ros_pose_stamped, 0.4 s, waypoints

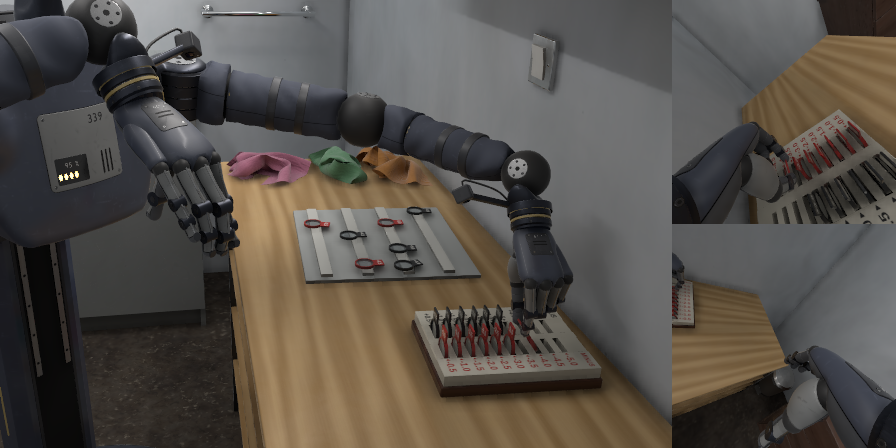R 495 -119 313, 0 0 -100, 100 0 0, 96, tips 15 -12 123, 21 106 124, 4 106 125, -13 107 122, -28 104 102. L 708 318 77, 0 -4 -100, -71 70 -3, 9, tips 14 -30 124, 15 -63 126, 7 -45 64, -10 -42 57, -22 -41 52. Base. Camera 1061 -595 627, -56 73 -39, 78 62 3
right_pose: {position: {x: 0.4951, y: -0.1192, z: 0.3134}, orientation: {x: 0.707, y: 0.707, z: 0.000, w: 0.000}}
right_gripper: {position: 0.0960}
right_thumb: {thumb_x: 0.0149, thumb_y: -0.0120, thumb_z: 0.1231}
right_index: {index_x: 0.0211, index_y: 0.1056, index_z: 0.1242}
right_middle: {middle_x: 0.0040, middle_y: 0.1063, middle_z: 0.1253}
right_ring: {ring_x: -0.0125, ring_y: 0.1067, ring_z: 0.1216}
right_little: {little_x: -0.0281, little_y: 0.1044, little_z: 0.1022}
left_pose: {position: {x: 0.7076, y: 0.3180, z: 0.0769}, orientation: {x: 0.388, y: -0.922, z: 0.020, w: 0.010}}
left_gripper: {position: 0.0087}
left_thumb: {thumb_x: 0.0145, thumb_y: -0.0300, thumb_z: 0.1241}
left_index: {index_x: 0.0155, index_y: -0.0627, index_z: 0.1256}
left_middle: {middle_x: 0.0066, middle_y: -0.0446, middle_z: 0.0643}
left_ring: {ring_x: -0.0104, ring_y: -0.0423, ring_z: 0.0573}
left_little: {little_x: -0.0216, little_y: -0.0408, little_z: 0.0522}
base: {forward: 0.0000, left: 0.0000, turn_left: 0.000}

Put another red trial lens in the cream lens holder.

right_pose: {position: {x: 0.4952, y: -0.1190, z: 0.3133}, orientation: {x: 0.707, y: 0.707, z: 0.000, w: 0.000}}
left_pose: {position: {x: 0.7211, y: 0.3314, z: 0.0780}, orientation: {x: 0.388, y: -0.922, z: 0.016, w: 0.008}}
left_gripper: {position: 0.0000}
left_thumb: {thumb_x: 0.0151, thumb_y: -0.0335, thumb_z: 0.1236}
left_index: {index_x: 0.0155, index_y: -0.0592, index_z: 0.1251}
left_middle: {middle_x: 0.0065, middle_y: -0.0446, middle_z: 0.0644}
left_ring: {ring_x: -0.0106, ring_y: -0.0426, ring_z: 0.0571}
left_little: {little_x: -0.0212, little_y: -0.0408, little_z: 0.0522}
base: {forward: 0.0000, left: 0.0000, turn_left: -0.001}
